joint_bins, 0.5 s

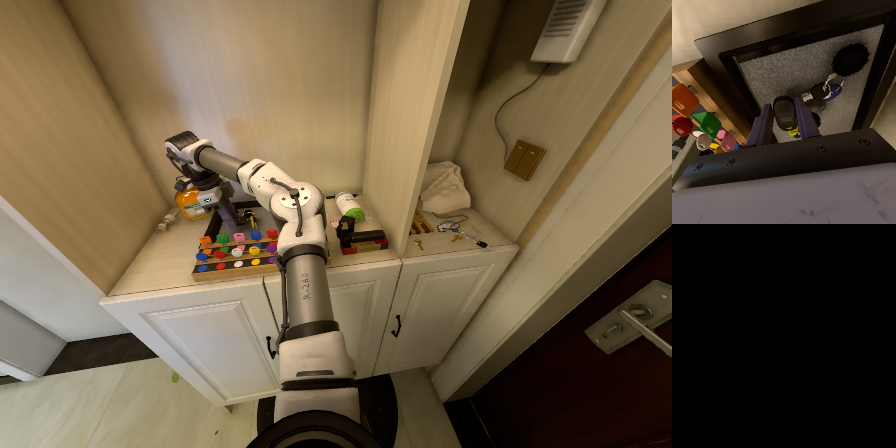R joints 10 105 -93 58 -84 105 -41, 852 173 54, 0 -21 -98, 100 -4 1, 31. Torso joints 689. Base. Head -12 38. Camera 254 -18 460, 77 -17 -61, -21 -98 0

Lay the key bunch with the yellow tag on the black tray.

124 122 125 127 125 122 132 0 128 128 128 128 128 128
